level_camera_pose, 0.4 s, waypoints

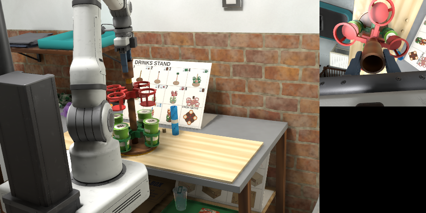R -153 373 1582, 0 100 0, 21 0 98, 43. Camera 714, -3 32 95, 100 8 0
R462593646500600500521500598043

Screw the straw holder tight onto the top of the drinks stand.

R462593646500600500523500597055
